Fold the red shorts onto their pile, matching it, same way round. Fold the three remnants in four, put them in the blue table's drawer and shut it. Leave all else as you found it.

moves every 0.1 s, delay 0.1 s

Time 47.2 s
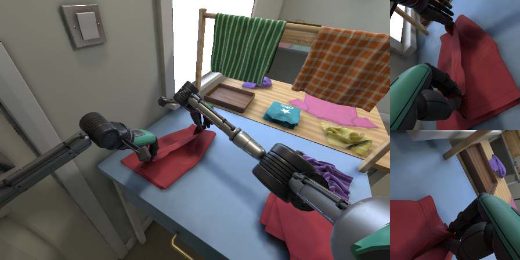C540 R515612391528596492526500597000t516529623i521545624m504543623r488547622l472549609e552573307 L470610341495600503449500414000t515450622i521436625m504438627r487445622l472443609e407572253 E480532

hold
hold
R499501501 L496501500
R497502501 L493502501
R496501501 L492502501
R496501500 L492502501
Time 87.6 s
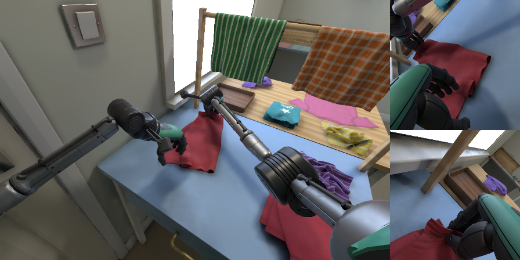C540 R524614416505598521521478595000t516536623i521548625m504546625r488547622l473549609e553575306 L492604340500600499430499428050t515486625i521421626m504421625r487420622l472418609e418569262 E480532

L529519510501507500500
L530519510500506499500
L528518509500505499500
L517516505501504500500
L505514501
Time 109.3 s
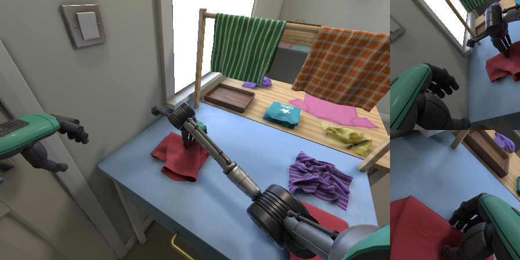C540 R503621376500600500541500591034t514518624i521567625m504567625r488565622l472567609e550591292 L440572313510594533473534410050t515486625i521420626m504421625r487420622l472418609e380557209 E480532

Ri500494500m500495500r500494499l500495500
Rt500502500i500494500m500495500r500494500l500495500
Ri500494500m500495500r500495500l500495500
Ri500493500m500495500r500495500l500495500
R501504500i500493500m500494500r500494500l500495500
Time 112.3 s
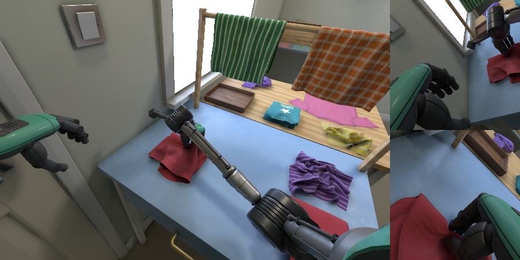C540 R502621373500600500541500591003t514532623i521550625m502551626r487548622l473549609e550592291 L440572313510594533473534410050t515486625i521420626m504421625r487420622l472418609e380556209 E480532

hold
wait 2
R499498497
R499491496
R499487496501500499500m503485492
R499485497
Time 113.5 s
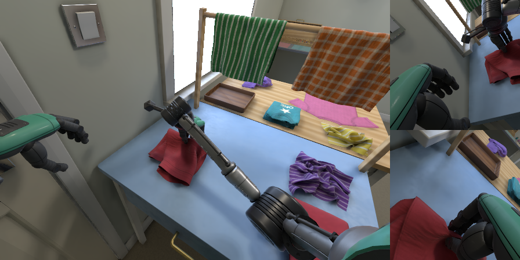C540 R501612370501600502541498591002t514532623i521549625m503550626r487547622l473549609e549592291 L440572313510594533473534410050t515486625i521420626m504421625r487420622l472418609e380556208 E480532

R497482492501500499500
R497483492501500499500e501497504
R497483492502500499500
R498483492
R498482492501500500500
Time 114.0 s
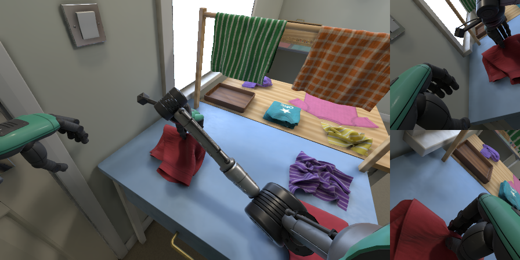C540 R499602366503600505541494591002t514532623i521549625m503550626r487547622l473549609e549590293 L440572313510594533473534410050t515486625i521420626m504421625r487420622l472418609e380556208 E480532

R497482492501500499500
R497482491501500499500
R497483491501500499500
R497483491501500500500
R497482491502500500500e488501496
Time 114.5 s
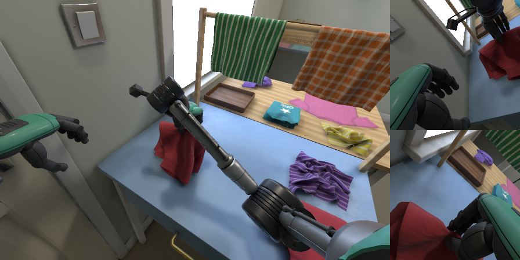C540 R497592361504600508541491591002t514532623i521549625m503550627r487547622l473549609e547589294 L440572313510594533473534410050t515486625i521420626m504421625r487420622l472418609e380556208 E480532

R497482491502500499500e475507486
R497483490501500499500e470508482
R497483490501499499500e473505484
R499483492502497499500e484502491
R501485494501495499500e494501497
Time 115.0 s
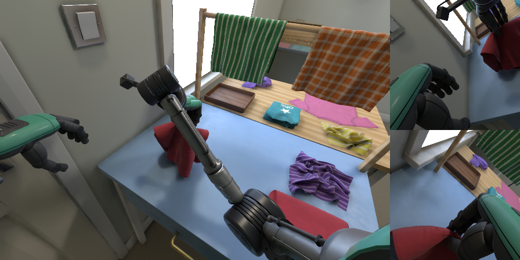C540 R496583356505599510540489591002t514532623i521549625m503550627r487547622l473549609e535591288 L440573313510594533473534410050t515486625i521420626m504421625r487420622l472418609e380556208 E480532

R502485495501493499500e497500499
R501484495501493500500e497499499
R501484494501493500500e497499499
R501485494501493499500e497499500
R501491497501496499500e498500500
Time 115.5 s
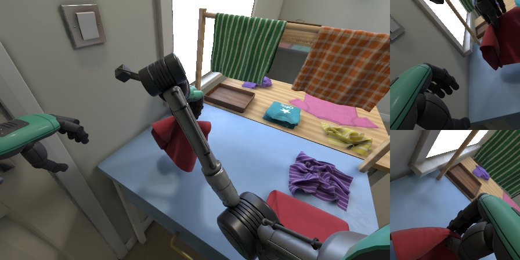C540 R496575354504599513531486594002t514532623i521550625m503550627r487547622l473549609e533591287 L440572313510594533473534410050t515486625i521420626m504421625r487420622l472418609e380556208 E480532

hold
R500499500
hold
hold
hold
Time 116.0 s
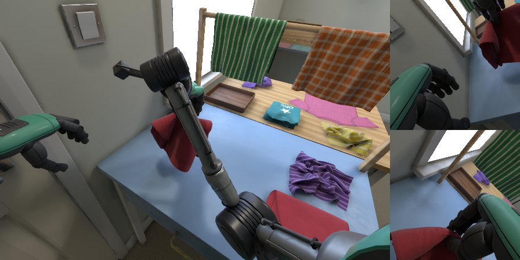C540 R496572353504599514526485595002t514532623i521550625m503550627r487547622l473549609e532591287 L440572313510594533473534410050t515486625i521420626m504421625r487420622l472418609e380556208 E480532

hold
hold
hold
hold
hold
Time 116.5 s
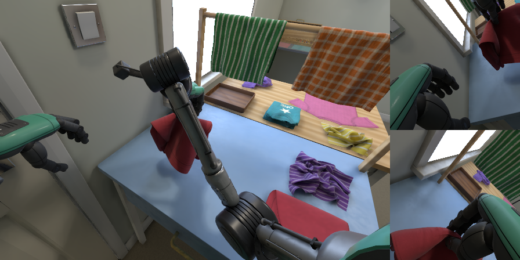C540 R496572353504599514526485595002t514532623i521550625m503550627r487547622l473549609e532591287 L440572313510594533473534410050t515486625i521420626m504421625r487420622l472418609e380556208 E480532

hold
hold
hold
hold
hold
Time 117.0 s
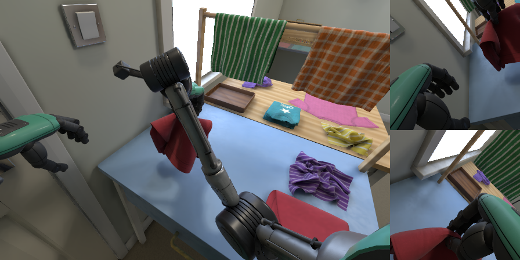C540 R496572353504599514526485595002t514532623i521550625m503550627r487547622l473549609e532591287 L440572313510594533473534410050t515486625i521420626m504421625r487420622l472418609e380556208 E480532

hold
hold
hold
hold
hold
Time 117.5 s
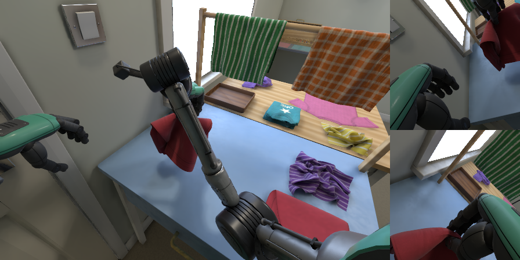C540 R496572353504599514526485595002t514532623i521550625m503550627r487547622l473549609e532591287 L440572313510594533473534410050t515486625i521420626m504421625r487420622l472418609e380556208 E480532

hold
hold
hold
hold
hold
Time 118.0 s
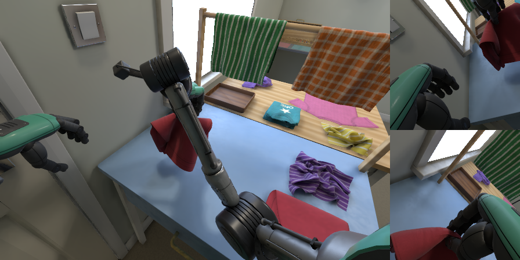C540 R496572353504599514526485595002t514532623i521550625m503550627r487547622l473549609e532591287 L440572313510594533473534410050t515486625i521420626m504421625r487420622l472418609e380556208 E480532

hold
hold
hold
hold
hold
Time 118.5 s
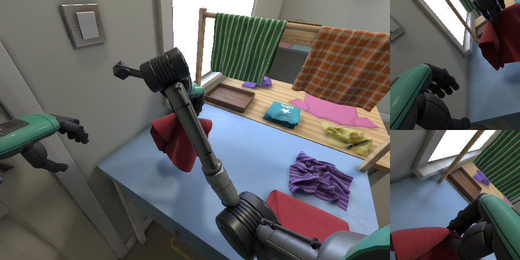C540 R496572353504599514526485595002t514532623i521550625m503550627r487547622l473549609e532591287 L440572313510594533473534410050t515486625i521420626m504421625r487420622l472418609e380556208 E480532

hold
hold
hold
hold
hold
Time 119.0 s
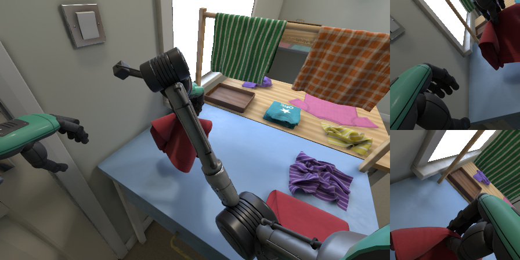C540 R496572353504599514526485595002t514532623i521550625m503550627r487547622l473549609e532591287 L440572313510594533473534410050t515486625i521420626m504421625r487420622l472418609e380556208 E480532

hold
hold
hold
hold
hold
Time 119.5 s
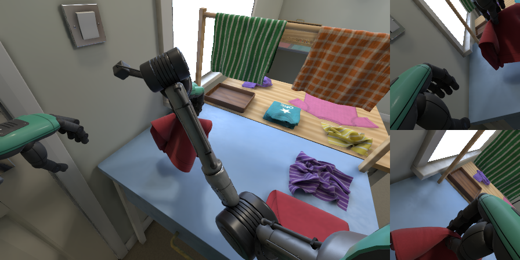C540 R496572353504599514526485595002t514532623i521550625m503550627r487547622l473549609e532591287 L440572313510594533473534410050t515486625i521420626m504421625r487420622l472418609e380556208 E480532

hold
hold
hold
hold
hold
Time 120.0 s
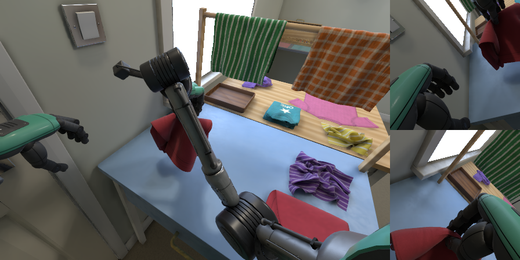C540 R496572353504599514526485595002t514532623i521550625m503550627r487547622l473549609e532591287 L440572313510594533473534410050t515486625i521420626m504421625r487420622l472418609e380556208 E480532

hold
hold
hold
hold
R501499499500495500500e509501503 L501503503499500500500
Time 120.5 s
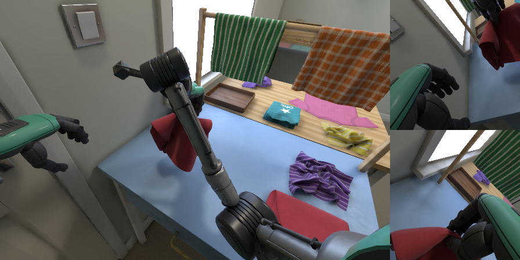C540 R496572353504599514526485595002t514532623i521550625m503550627r487547622l473549609e532591287 L440572313510594533473534410050t515486625i521420626m504421625r487420622l472418609e380556208 E480532

R501499499500490500500e516502505 L502506506
R502500499500489500500 L503508507498500501500
R502500499500489500500 L503508507498500501500
R502499499500489500500 L502507507
R501499499500490501500 L502508506498500500500
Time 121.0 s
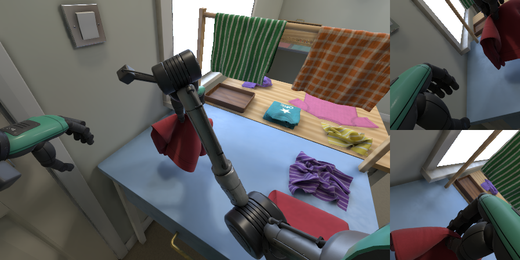C540 R497572352502599515511485598002t515533623i521550625m503550627r487547621l473549609e537592288 L441576316509595530473532409050t515486625i521420626m504421625r487420622l472418609e381559212 E480532

R501499498500490501500e514501503 L502508506
R502499498500489500500e521499508 L503507507498500501500
R503499499500489500500e522498509 L503507507
R502500499499489500500e521497507 L503507507498500501500e502502509
R501499499499489500500e521496507 L502507507
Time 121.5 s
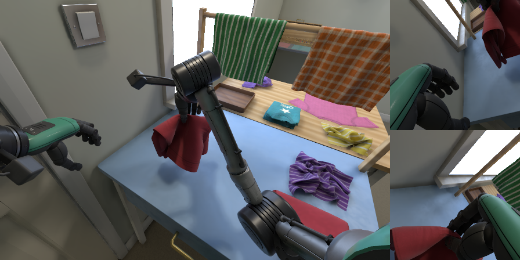C540 R497572352499599515491485598002t515533623i521550626m503550626r487547621l473549609e545592290 L442580320508596527472528408050t515486625i521420626m504421625r487420622l472418609e383563217 E480532

R501499499500490500500t505538481e520496506 L502508507499500500500
R502500498500490500500 L503508507498500500500
R502499499500490500500 L503507506
R501499499500493500500 L501504504499500501500
hold
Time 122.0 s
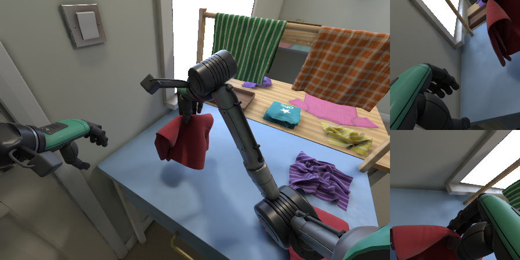C540 R498572351496599514472485595002t516533623i521551626m503549626r487547621l473549609e554591292 L444585323508597524472525407050t515486625i521420626m504421625r487420622l472418609e385565222 E480532

hold
R500499500
hold
hold
B499501496
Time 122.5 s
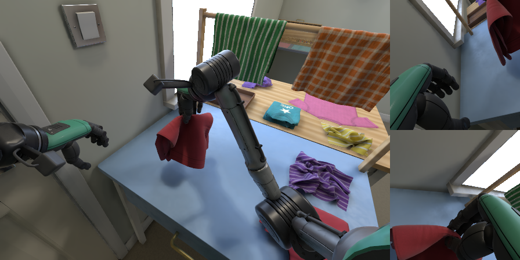C540 R498572351496599514470485594002t516533623i521551626m503549626r487547621l473549609e554591292 L444585324507597524472525407050t515486625i521420626m504421625r487420622l472418609e385565222 E480532

B496504485
B491508468
B486511452
B483514441
B482516436
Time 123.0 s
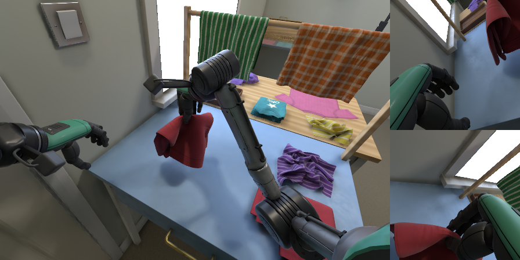C540 R498572351496599514470485594002t515533623i521551626m503549626r487547621l473549609e555591291 L444585324507597523472524407050t515486625i521420626m504421625r487420622l472418609e385565222 E480532

B482516438
B484513445
B488510458
B493506475
hold
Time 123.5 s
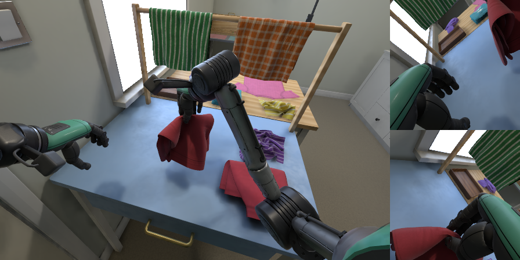C540 R498572351496599515470485594002t515533623i521550626m503549626r487547621l473549609e554592292 L444585324507597524472525407050t515486625i521420626m504421625r487420622l472418609e385565223 E480532

B500500498
B500500498
B499501496
B498501495
B498502493
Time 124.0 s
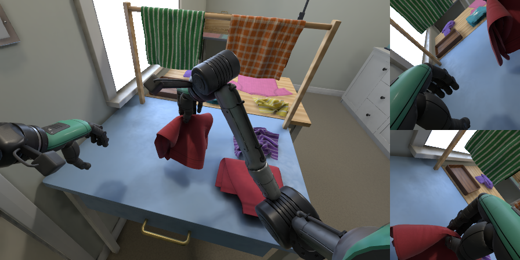C540 R498572351496599514470485594002t515533623i521550626m503550626r487547621l473549609e554591291 L444585324507597524472525407050t515486625i521420626m504421625r487420622l472418609e385565222 E480532

B497502492
B497502490
B497503489
B497503488
B496503487
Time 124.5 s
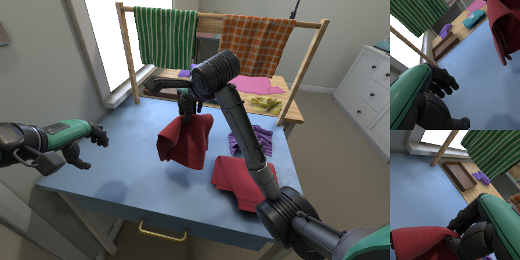C540 R498572351496599514470485594002t515533623i521550626m503550626r487547621l473549609e554591292 L443585324507597524472525407050t515486625i521420626m504421625r487420622l472418609e385565222 E480532

B496503485
B495504484
B495504484
B495504484
B495504484
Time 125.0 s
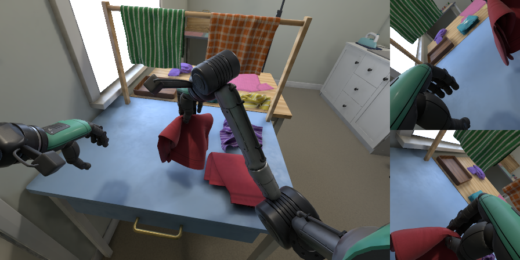C540 R498572351496599514470485594002t515533623i521550626m503550627r487547621l473549609e554591292 L444585324507597524472525407050t515486625i521420626m504421625r487420622l472418609e385565222 E480532

B495504483
B495504482
B495504482
B495504483
B495504483
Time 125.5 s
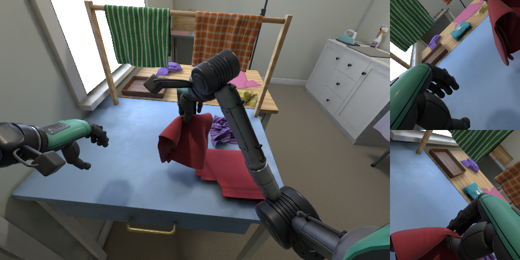C540 R498572351496599514470485594002t515533623i521550626m503550627r487547621l473549609e554591292 L444585324507597524472525407050t515486625i521420626m504421625r487420622l472418609e385565222 E480532

B495504483
B495504483
B495504484
B496503485
B496503486
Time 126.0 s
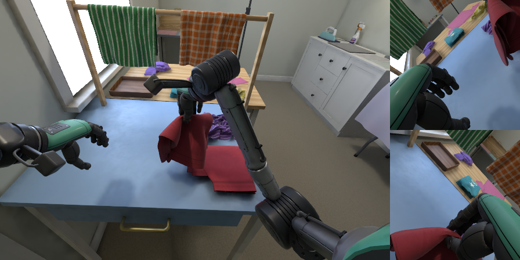C540 R498572351496599514470485594002t514533623i521550626m503550627r487547621l473549609e554591292 L444585324507597524472525407050t515486625i521420626m504421625r487420622l472418609e385565222 E480532

B496503486
B496503487
B497503489
B497503490
B497502491
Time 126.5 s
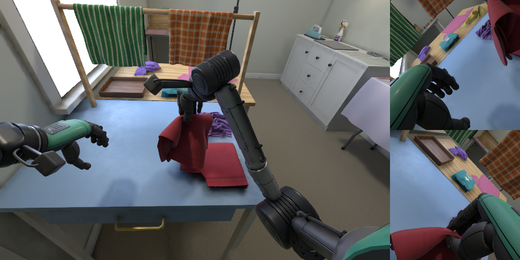C540 R498572351496599514470485594002t514533623i521550626m503550627r487547621l473549609e554591292 L444585324507597524472525407050t515486625i521420626m504421625r487420622l472418609e385565223 E480532

B498501493
B499501494
B499501495
hold
hold
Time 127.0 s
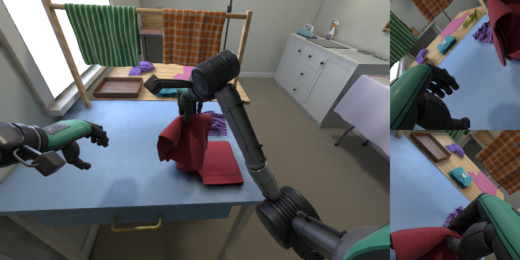C540 R498572351496599514470485594002t514533623i521550626m503550627r487547621l473549609e554591292 L444585324507597524472525407050t515486625i521420626m504421625r487420622l472418609e385565222 E480532

hold
hold
hold
hold
hold
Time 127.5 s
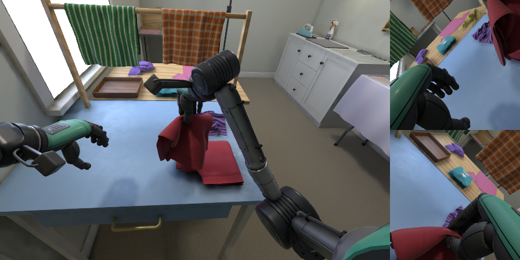C540 R498572351496599514470485594002t514533623i521550626m503550627r487547621l473549609e554591292 L444585324507597524472525407050t515486625i521420626m504421625r487420622l472418609e385565222 E480532

hold
hold
hold
hold
hold
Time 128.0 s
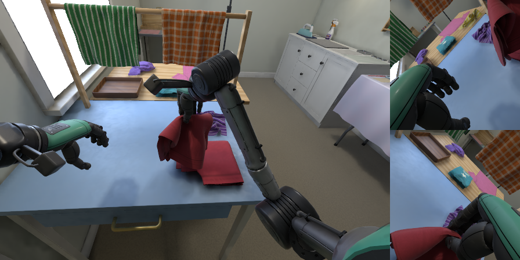C540 R498572351496599514470485594002t514533623i521550626m503550627r487547621l473549609e554591292 L444585324507597524472525407050t515486625i521420626m504421625r487420622l472418609e385565222 E480532

hold
hold
hold
hold
hold
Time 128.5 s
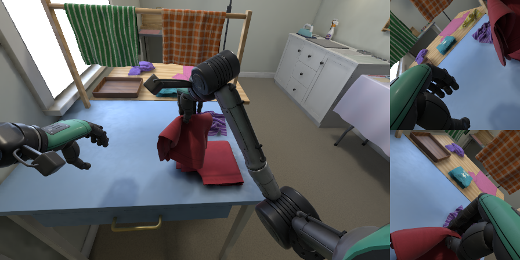C540 R498572351496599514470485594002t514533623i521550626m503550627r487547621l473549609e554591292 L444585324507597524472525407050t515486625i521420626m504421625r487420622l472418609e385565222 E480532

hold
hold
hold
E502500
E516504
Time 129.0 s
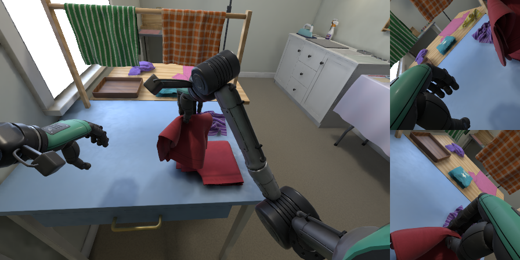C540 R498572351496599514470485594002t514533623i521550626m503550627r487547621l473549609e554591292 L444585324507597524472525407050t515486625i521420626m504421625r487420622l472418609e385565222 E480532

E536509
E548512
E541510
hold
hold
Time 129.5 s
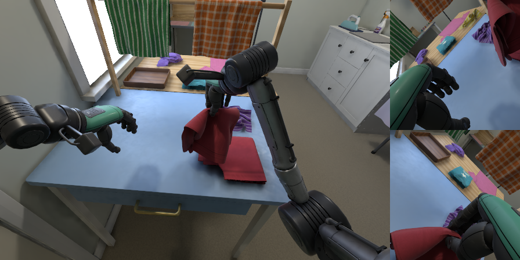C543 R518571351498599515486485598002t514533623i521550626m503550627r487547621l473549609e564590283 L460584332511597522457525413050t515486625i521420626m504421625r487420622l472418609e386564242 E489534

hold
hold
hold
hold
hold
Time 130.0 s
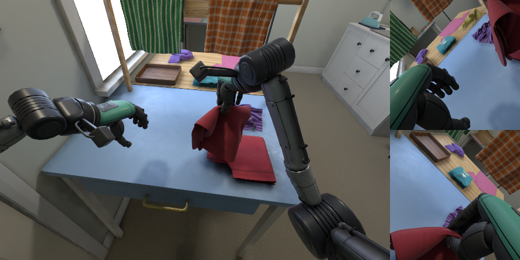C543 R522571350499599515489485598002t514533623i521550626m503550627r487547621l473549609e566590281 L464584334511597522454525415050t515486625i521420626m504421625r487420622l472418609e387564246 E491534

R505499496496501500500
R510499492493503500500
R511498491492503500500
R510498491492503500500e506493506
R510498491492503500500e537479512
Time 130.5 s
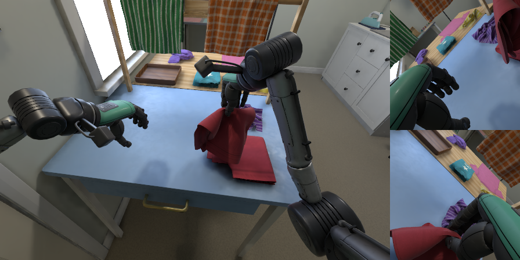C543 R526571347499600507492493599002t514533623i521550626m503550627r487547621l473549609e566589282 L464584334511597522454525415050t515486625i521420626m504421625r487420622l472418609e387564246 E491534

R512499491491503500500e551470513
R514500491491504500500e545469509
R513499491491504500500e536472506
R512498491491503500500e529474504
R511498491491503500500e525477502
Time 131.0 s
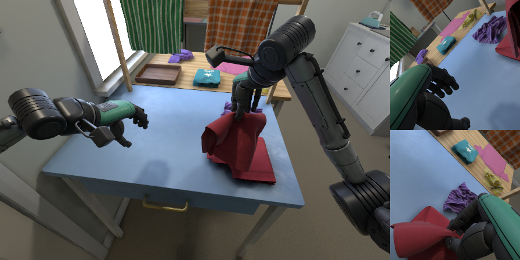C543 R532571342499600492499508600002t514533623i521550626m503550627r487547621l473549609e586576287 L464584334511597522454525415050t515486625i521420626m504421625r487420622l472418609e386564246 E491534

R511498491491503500500e522478500
R512499491491503500500e519480499
R512499491492503500500e517482498
R511499491492503500500e516483497
R511498491492504500500e514484497
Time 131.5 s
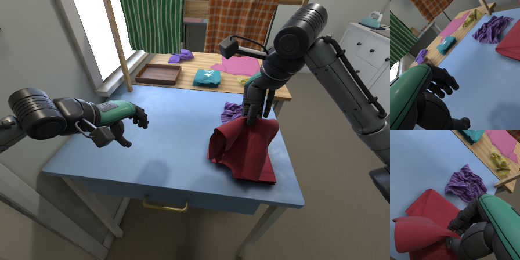C543 R538570336498597476504524597002t514533623i521550625m503550627r487547621l473549609e598564286 L464584334511597522454525415050t515486625i521420626m504421625r487420622l472418609e386564246 E491534

R511498492492503500500e512486497
R507500495494502500500e507492498
hold
hold
hold
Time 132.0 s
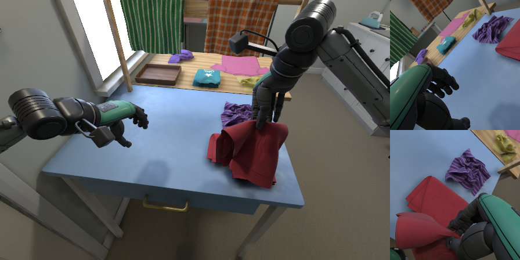C543 R542570333497594466509535593002t514533623i521550625m503550627r487547621l473549609e603559285 L464584334511597522454525415050t515486625i521420626m504421625r487420622l472418609e386564246 E491534

hold
hold
hold
hold
hold
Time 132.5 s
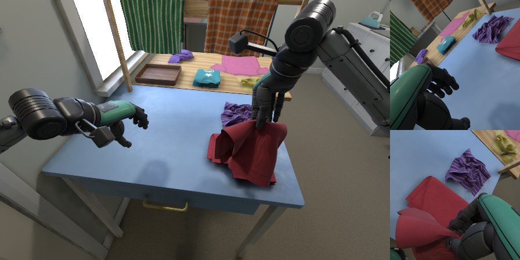C543 R542570333497594466509535593002t514532623i521550625m503550627r487547621l473549609e602559285 L464584334511597522454525415050t515486625i521420626m504421625r487420622l472418609e387564246 E491534

hold
hold
hold
hold
hold
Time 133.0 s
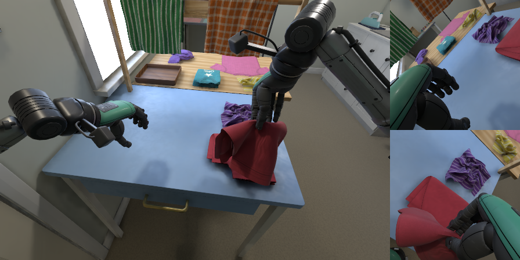C543 R542570333497594466509535593002t514532623i521550625m503550627r487547621l473549609e602559285 L464584334511597522454525415050t515486625i521420626m504421625r487420622l472418609e387564246 E491534

hold
hold
hold
hold
hold
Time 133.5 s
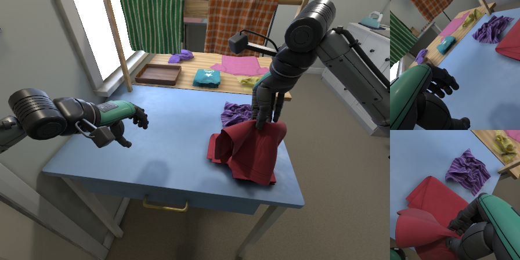C543 R542570333497594466509535593002t514532623i521550625m503550627r487547621l473549609e602559285 L464584334511597522454525415050t515486625i521420626m504421625r487420622l472418609e387564246 E491534

hold
hold
hold
hold
hold
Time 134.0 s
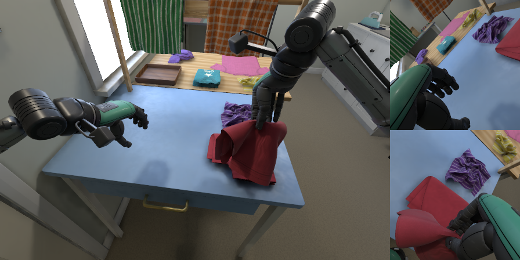C543 R542570333497594466509535593002t514532623i521550625m503550627r487547621l473549609e602559285 L464584334511597522454525415050t515486625i521420626m504421625r487420622l472418609e387564246 E491534

hold
hold
hold
hold
hold
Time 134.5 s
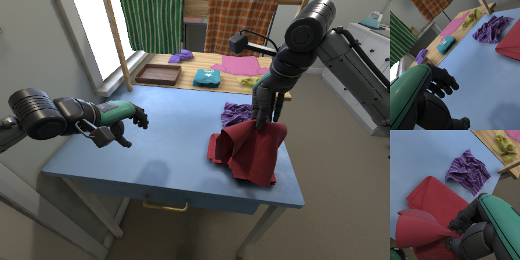C543 R542570333497594466509535593002t514532623i521550625m503550627r487547621l473549609e603559285 L464584334511597522454525415050t515486625i521420626m504421625r487420622l472418609e387564246 E491534

hold
hold
hold
hold
R500504500
